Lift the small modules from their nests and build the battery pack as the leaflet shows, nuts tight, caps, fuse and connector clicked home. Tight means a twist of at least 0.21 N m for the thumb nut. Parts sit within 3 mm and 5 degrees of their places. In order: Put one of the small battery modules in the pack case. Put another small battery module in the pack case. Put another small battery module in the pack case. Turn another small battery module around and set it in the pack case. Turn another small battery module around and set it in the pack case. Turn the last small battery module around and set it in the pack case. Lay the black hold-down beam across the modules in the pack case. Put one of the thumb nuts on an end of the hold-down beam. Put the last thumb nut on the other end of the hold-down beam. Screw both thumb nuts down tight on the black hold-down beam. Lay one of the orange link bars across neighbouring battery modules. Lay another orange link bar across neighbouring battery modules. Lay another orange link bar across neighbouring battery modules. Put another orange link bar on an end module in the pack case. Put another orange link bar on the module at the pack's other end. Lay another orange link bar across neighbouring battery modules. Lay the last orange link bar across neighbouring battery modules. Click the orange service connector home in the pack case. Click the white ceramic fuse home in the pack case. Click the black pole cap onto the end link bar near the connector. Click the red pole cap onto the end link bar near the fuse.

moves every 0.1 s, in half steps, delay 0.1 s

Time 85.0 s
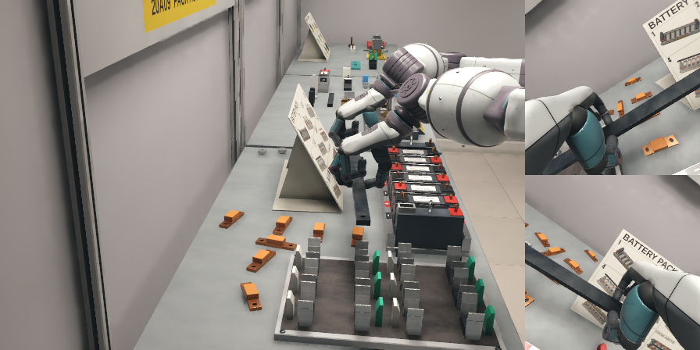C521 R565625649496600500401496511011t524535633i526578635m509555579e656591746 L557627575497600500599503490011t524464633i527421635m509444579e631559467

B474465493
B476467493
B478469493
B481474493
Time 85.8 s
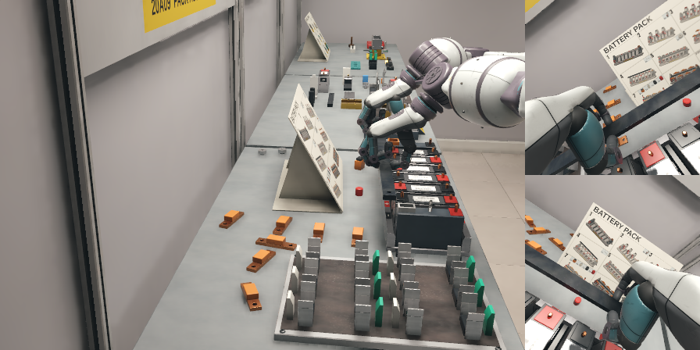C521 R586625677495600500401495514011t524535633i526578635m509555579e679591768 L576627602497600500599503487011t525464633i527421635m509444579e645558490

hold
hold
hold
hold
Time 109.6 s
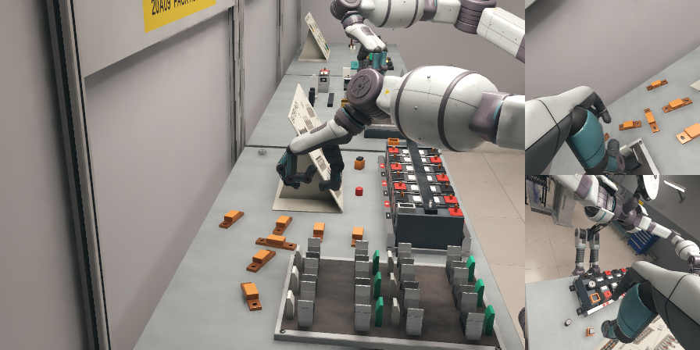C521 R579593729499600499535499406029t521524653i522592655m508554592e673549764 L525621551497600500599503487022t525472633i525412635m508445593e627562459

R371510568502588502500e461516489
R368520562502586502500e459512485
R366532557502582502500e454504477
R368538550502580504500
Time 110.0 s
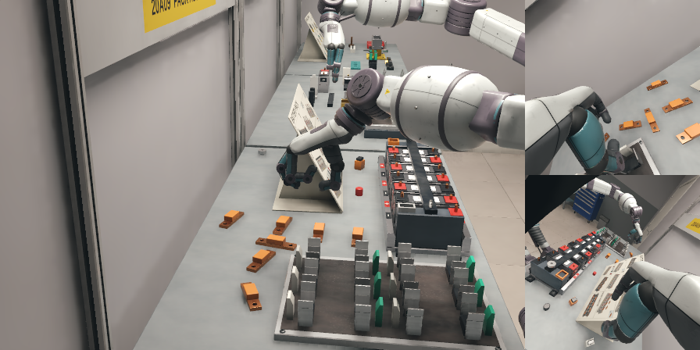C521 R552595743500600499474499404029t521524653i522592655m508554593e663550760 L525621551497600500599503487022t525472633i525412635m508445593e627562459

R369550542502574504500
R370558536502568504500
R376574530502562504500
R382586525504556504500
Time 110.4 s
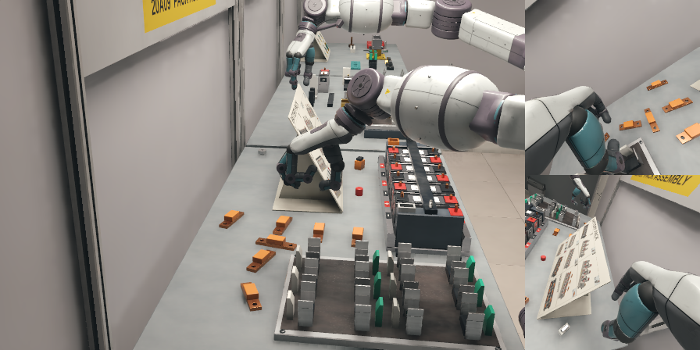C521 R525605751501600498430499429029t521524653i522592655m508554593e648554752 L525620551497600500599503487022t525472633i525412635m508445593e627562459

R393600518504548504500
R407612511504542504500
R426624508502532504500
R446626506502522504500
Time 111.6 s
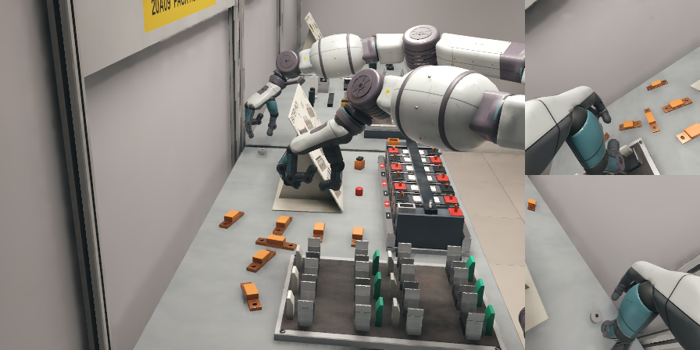C521 R498646755499600500407499463029t521524653i522592655m508554593e628573739 L525621551497600500599503487022t525472633i525412635m508445593e627562459

R504518496t500502500
R507534491t500506499i500494499m500500498
R507546489500500498500t500499500i499500500m500501500
R505548490t500503500i500496500
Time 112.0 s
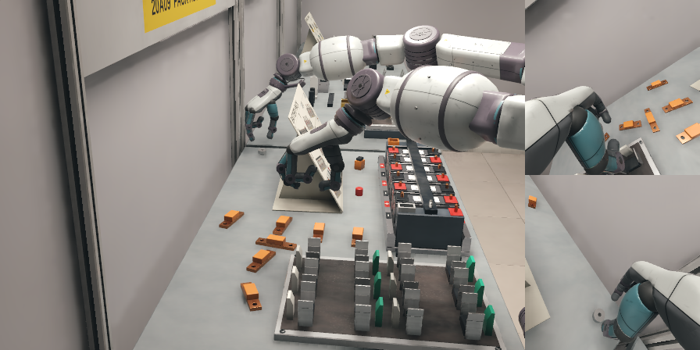C521 R499651754499600500407499463023t521528653i522589654m508554591e629575739 L525621551497600500599503487022t525472633i525412635m508445593e627562459

R502548494t500499501i500501501m500500502
R502542498t500502500i500497500m500500501
R500526500t500500501i500499500
R500508500t500504500i500495500
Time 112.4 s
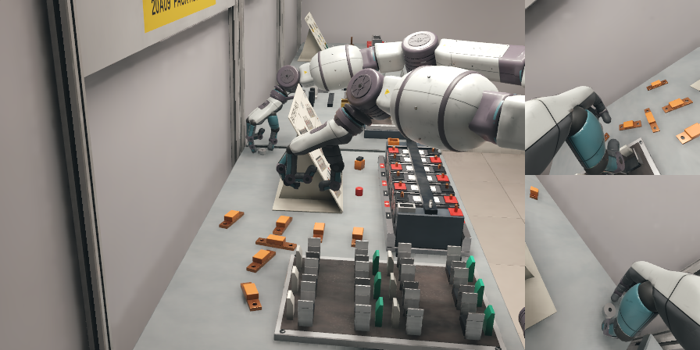C521 R500660752500600500407500463023t521528653i522588655m508554593e628580739 L525621551497600500599503487022t525472633i525412635m508445593e627562459

Rt500505500i501495500
Rt500506500i501494500
R500504500t500505500i501494500
Rt500504500i501495500
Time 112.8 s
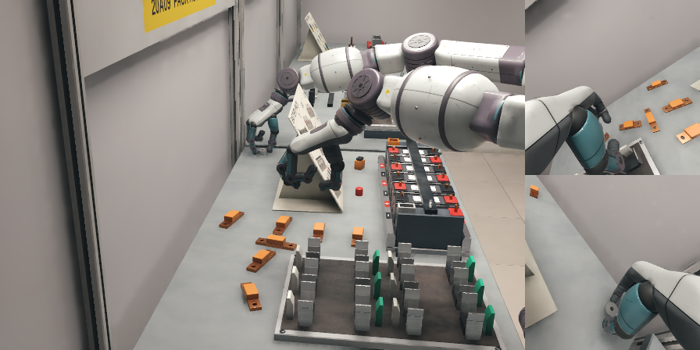C521 R500660752500600500407500463015t522533653i523583655m508554593e628580739 L525621551497600500599503487022t525472633i525412635m508445593e627562459

Rt500504500i501494500
Rt500501500i500498500
Rt500504498i500494498m500500499
Rt501509497i501490497m500499496
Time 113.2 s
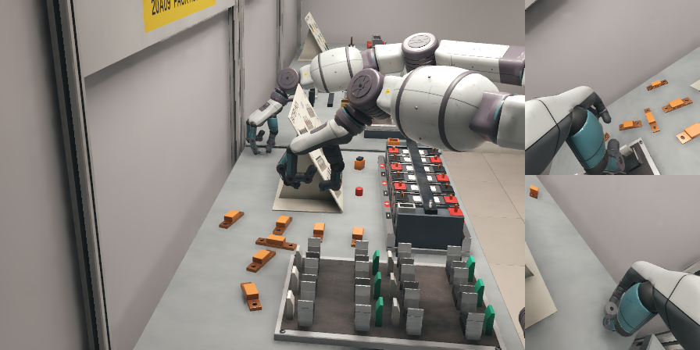C521 R500660752499600500407499463012t522535653i523581655m508554593e629580739 L525621551497600500599503487022t525472633i525412635m508445593e627562459

Ri501491498m500500497
Rt500502500i500498500m500500501
Rt500499501i500502501
Rt500498501
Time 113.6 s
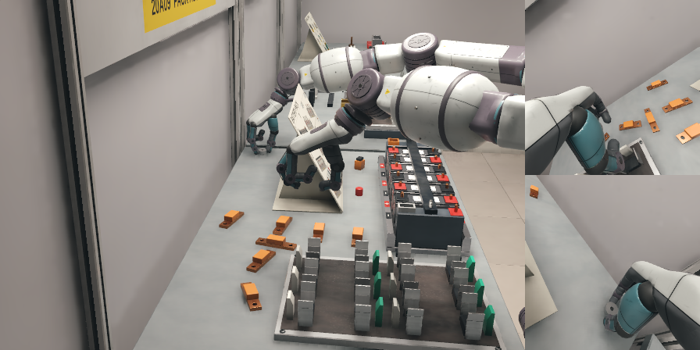C521 R500660752499600500407499463012t521534653i523580655m508554592e629580739 L525621551497600500599503487022t525472633i525412635m508445593e627562459

Ri500503500
Rt501499500
Rt500497500i499505500
Rt500493500i499510500
Rt500490500i498513500
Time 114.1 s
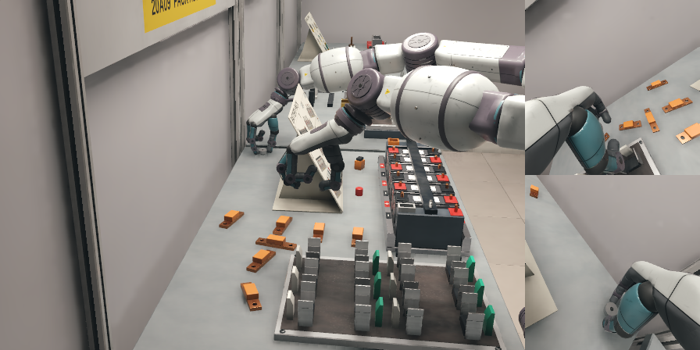C521 R500660753500600500407500463018t521530654i523584655m508554592e629580739 L525621551497600500599503487022t525472633i525412635m508445593e627562459

Rt500491499i498512499
hold
Rt500501500
Rt500504500i500498500
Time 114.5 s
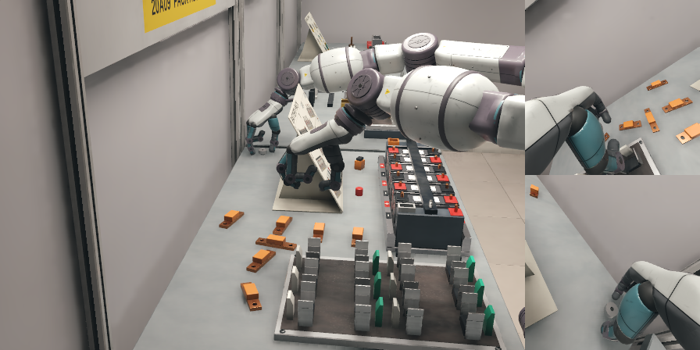C521 R500660753500600500407500463032t521522653i521595654m508554592e629580739 L525621551497600500599503487022t525472633i525412635m508445593e627562459

Ri500497501
hold
Ri500496500
Rt500504500
R500500500t501509499i501492499m500500496
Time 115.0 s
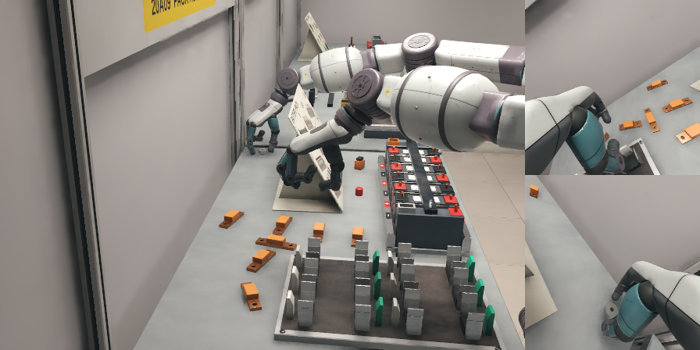C521 R500660752500600500407499463026t521527653i522592654m508554592e628580739 L525621551497600500599503487022t525472633i525412635m508445593e627562459

R500484500t501512498i502489498
R500462502
R498438504t500501500i500498500m500499500
R496430506t499492501i499506501m500500503
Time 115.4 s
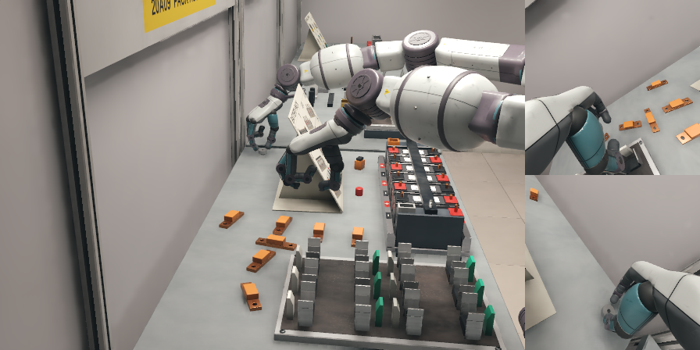C521 R499653753500600500407500463010t522537652i523582653m508554588e629576740 L525621551497600500599503487022t525472633i525412635m508445593e627562459

R495452510t499487502i498510502
R495480512t499489501m500500503
Rm500500502
hold
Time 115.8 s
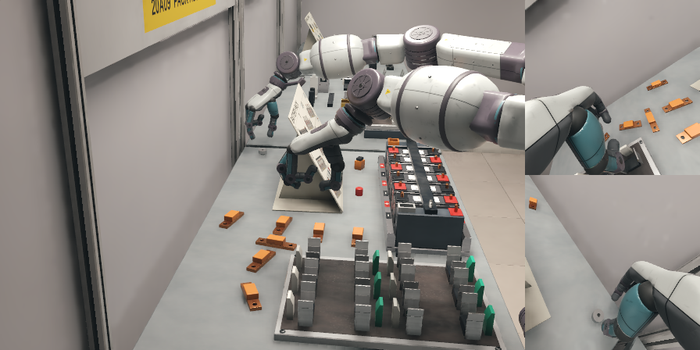C521 R499647755500600500407500463028t521524653i522592655m509554592e628574739 L525621551497600500599503487022t525472633i525412635m508445593e627562459

R500500500
hold
R500502498t500502500i500498500
R504516494t501504500i501495499
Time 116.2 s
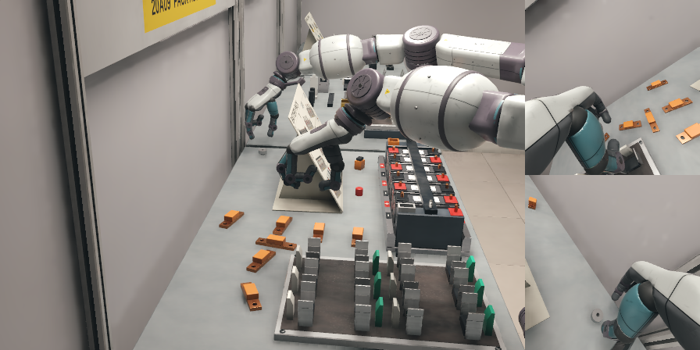C521 R499647755500600500407500463028t521524653i522592655m509554593e628574739 L525620551497600500599503487022t525472633i525412635m508445593e627562459

R505530490t500501500i500498500
R507540491t500501500
R505544492500500502500
R502542496
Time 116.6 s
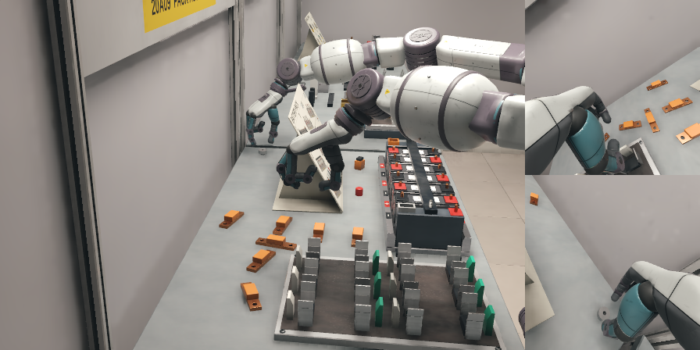C521 R500655753499600500407500463025t521526653i522590655m509554593e630576740 L525621551497600500599503487022t525472633i525412635m508445593e627562459

R502536498t500501500i500497500
R500524500t500504500i501494500
R500510500t500504500i501494500
R500502500t500504500i501494500
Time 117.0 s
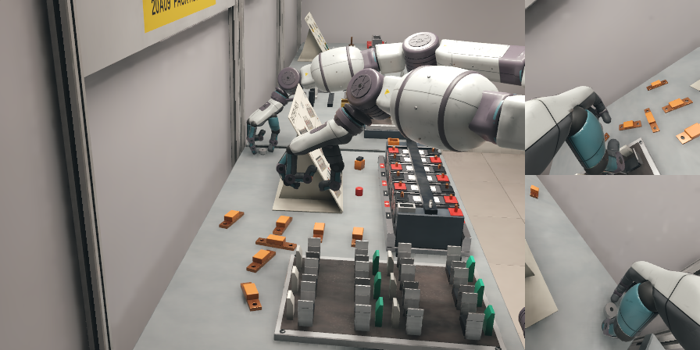C521 R500660752499600500407499463020t521529653i523585655m509554593e629579740 L525621551497600500599503487022t525472633i525412635m508445593e627562459

Rt500504500i501494500
Rt500504500i500494500
Rt500504500i500494500
Rt500504500i500497500
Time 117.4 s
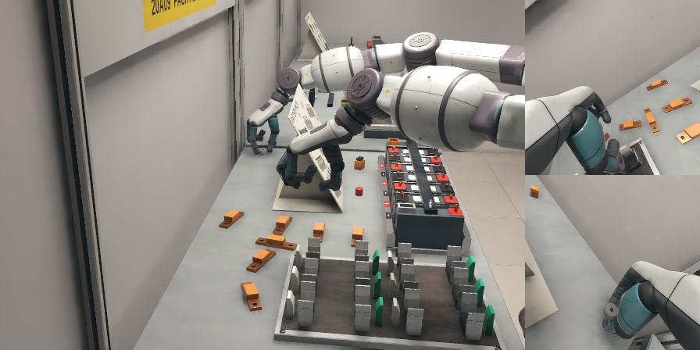C521 R500660752499600500407499463013t522533653i523579655m509554593e629579740 L525621551497600500599503487022t525472633i525412635m508445593e627562459

Rt500502500i501496499
Rt500506498i501492497m500500497
Rt501511497i502488496m500499496
R500496500t501512497m500500496
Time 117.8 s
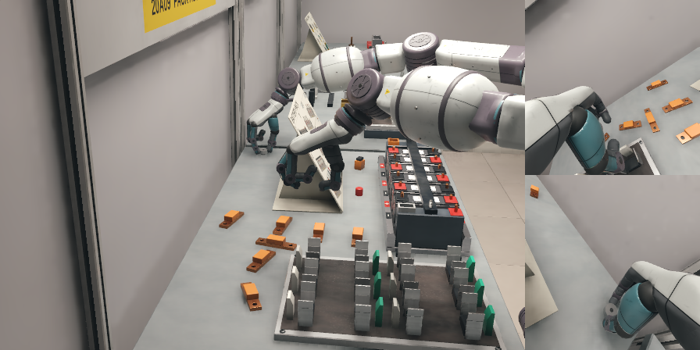C521 R500660752499600500407499463011t521533653i524577654m509554590e629579740 L525621551497600500599503487022t525472633i525412635m508445593e627562459

R500472500t501512497m500500496
R500442500m500500496
R500404500m500500496
R500378500i501489497m500500496
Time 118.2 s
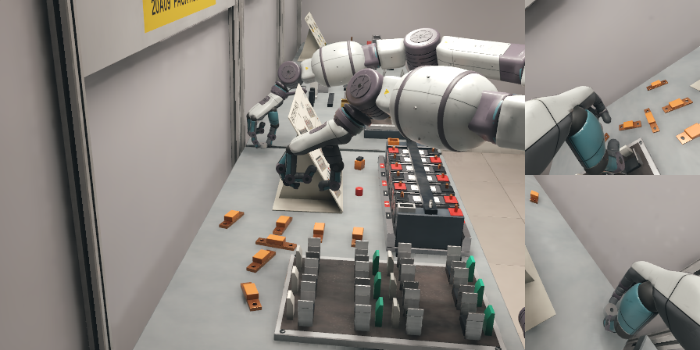C521 R500649753499600500407499463011t521534653i524577655m509554585e631573741 L525621551497600500599503487022t525472633i525412635m508445593e627562459

R500362500
R500362498t502511498m500500496e503428492
R500362498
R500364496500498498500
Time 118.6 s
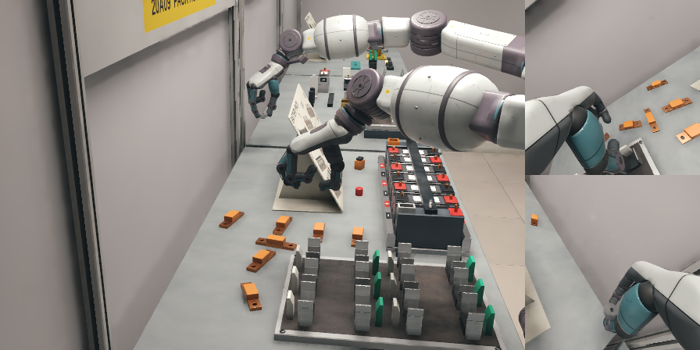C521 R500620752499600500407499463011t521534653i523577655m509554580e633558741 L525620551497600500599503487022t525472633i525412635m508445593e627562459

R507380489500490498500m500502498
R518396475500476500500
R536416447500450500500
R554432424500426498500
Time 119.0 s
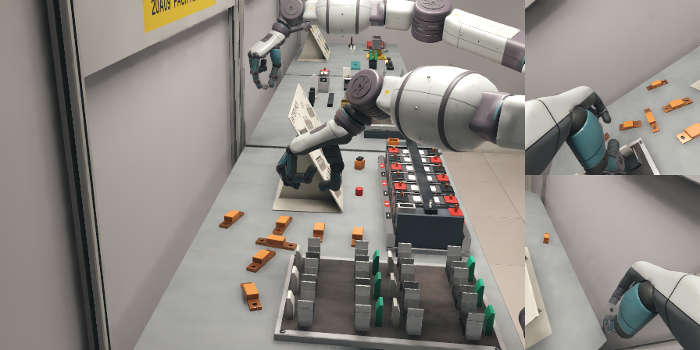C521 R504597747498600501416499446012t521534653i523577655m509556578e634550739 L525621551497600500599503487022t525472633i525412635m508445593e627562459

R563452409500414498500
R565468403500412498500
R565480403498410496500
R565484403498410496500e476494472
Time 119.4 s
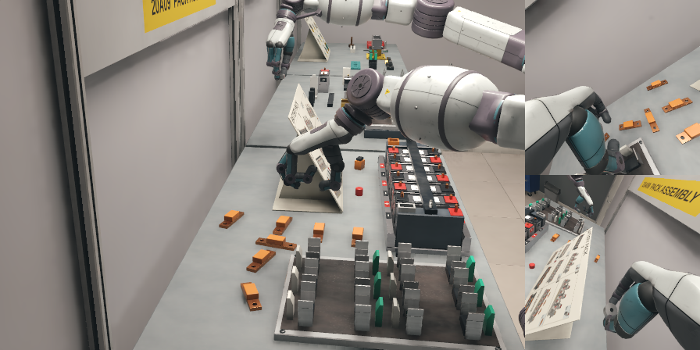C521 R518589727497600501463500407012t521534653i523577655m509556578e633548738 L525621551497600500599503487022t525472633i525412635m508445593e627562459

R563490403498410496500e473492468
R562492401500410496500e471492466
R562496399500410496500e469494466
R562500397500410494500e475496466
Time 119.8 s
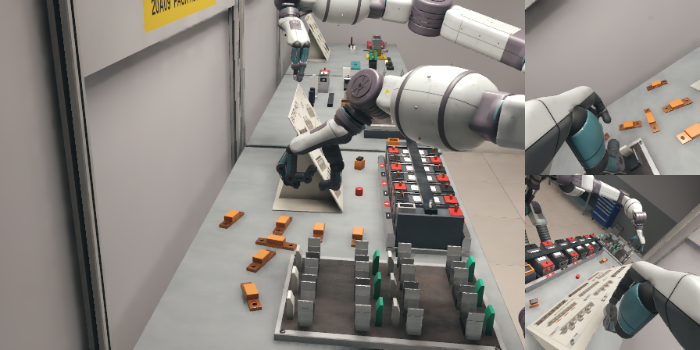C521 R531587707497600501527501404012t521534653i523577655m509556578e629546733 L525621551497600500599503487022t525472633i525412635m508445593e627562459

R560502397500410494500e475492464
R560506397500410496500e475488464
R560508397500412496500
R560510395500412496500e477476458
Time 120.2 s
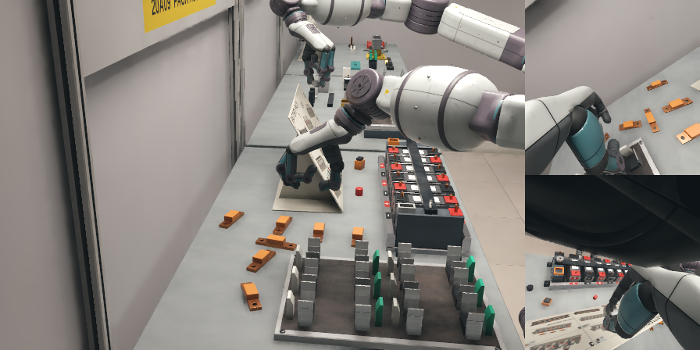C521 R544588686498600500580502439012t521534653i523577655m509556578e625543727 L525621551497600500599503487022t525472633i525412635m508445593e627562459

R558508395500410498500e482446445
R558510393500410498500e487428435
R560512391502412498500e489432433
R560516391502412498500e487446435
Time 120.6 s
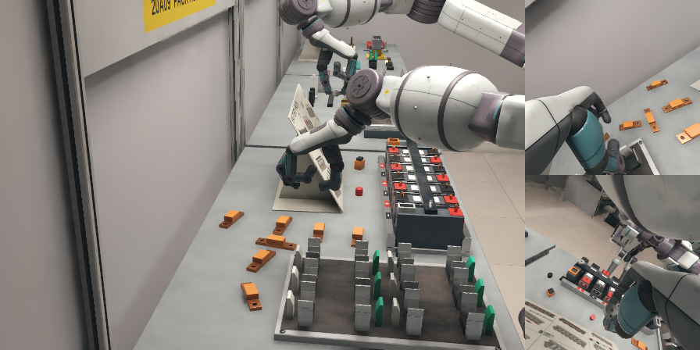C521 R556590664498600500600502500012t521534653i523577655m509556578e623531715 L525621551497600500599503487022t525472633i525412635m508445593e627562459

R556518393500412498500e485458437
R554518395500412498500t503512497e486470443
R554520394500412498500e491458431
R554522391500412498500e492456426
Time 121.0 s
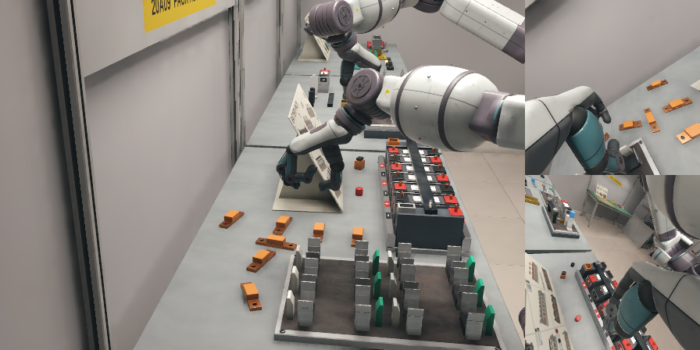C521 R568594642499600500579501561012t522534653i523577655m509556578e621522702 L525621551497600500599503487022t525472633i525412635m508445593e627562459

R553522388500412500500e489470431
R554524389500412500500e485484439
R552530390500414500500e483492439
R550532390498414500500e483496439
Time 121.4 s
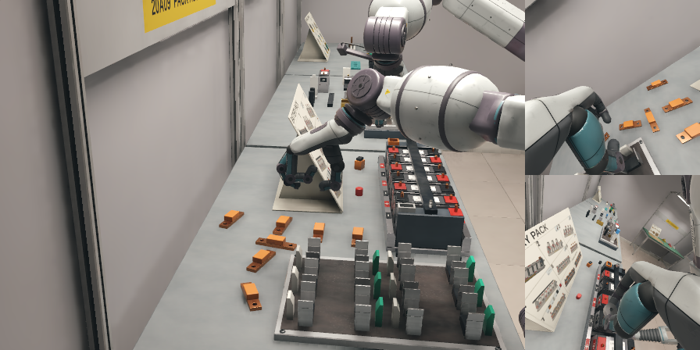C521 R579600618499600501527500596012t522534653i523577655m509556578e618518688 L525620551497600500599503487022t525472633i525412635m508445593e627562459

R549538388498414500500e483500439
R551540388498412500500
R549546386498412500500
R547554388498416500500e479518437
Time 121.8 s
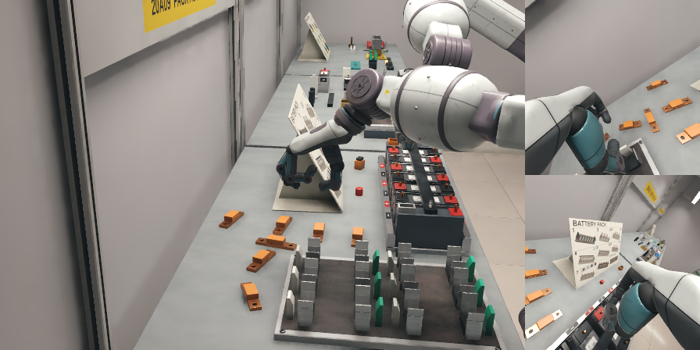C521 R589609594500600501463499593012t523534653i523577655m509556578e613519674 L525621551497600500599503487022t525472633i525412635m508445593e627562459

R542568394498422500500e477526438
R537576407496430500500e478532444
R523572438496454500500
R512558469496476500500t501511497
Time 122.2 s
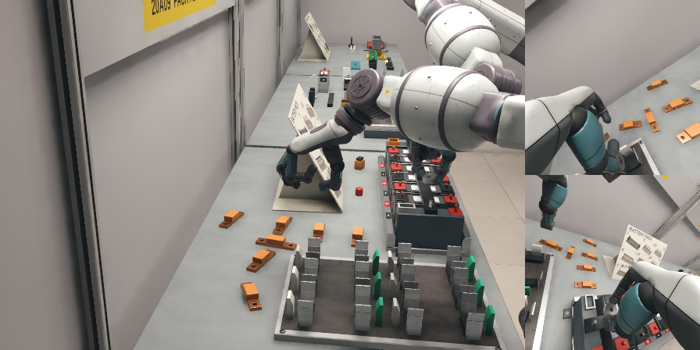C521 R597623575500600501424499565012t523534653i523577655m509556578e609525661 L525621551497600500599503487022t525472633i525412635m508445593e627562459

R503532492
R500512500
hold
hold
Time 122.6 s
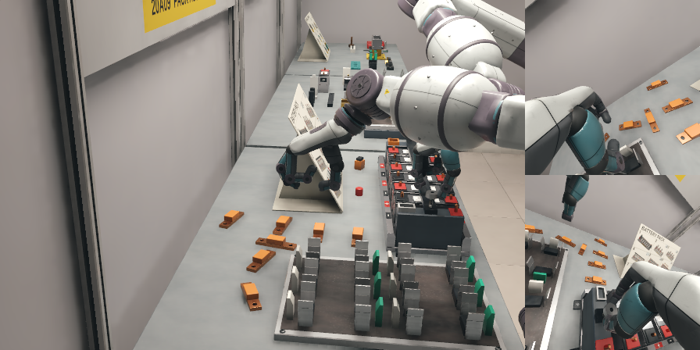C521 R598628574500600500421500562012t522534653i523577655m509556578e607528660 L525621551497600500599503487022t525472633i525412635m508445593e627562459

hold
R498502498500500500500
R496504498502500500500
R496506500e494514498
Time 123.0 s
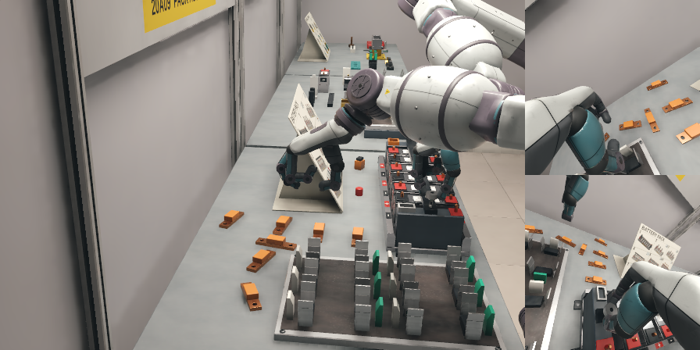C521 R597628574500600500421499562012t522534653i523577655m509556578e607528659 L525621551497600500599503487022t525472633i525412635m508445593e627562459

R498508500e489524507
R500510500e490522503
R500510500
R500508500t500511497
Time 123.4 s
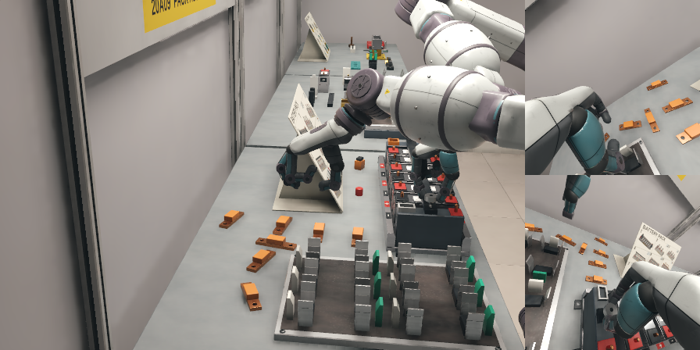C521 R597630574500600501421499562012t522534653i523577655m509556578e605532660 L525621551497600500599503487022t525472633i525412635m508445593e627562459

R500508500
R500508500e494514502
R500508500e490526503
R500506500e492520503
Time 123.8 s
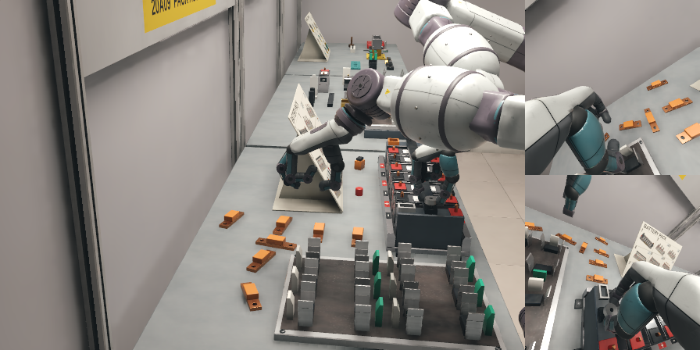C521 R597632574500600501421499562012t521534653i523577655m509556578e604535660 L525621551497600500599503487022t525472633i525412635m508445593e627562459

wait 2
Rt501509498i501492498
R500502500t500503500i500497500
R500500500t500499500i500501500
R500494500
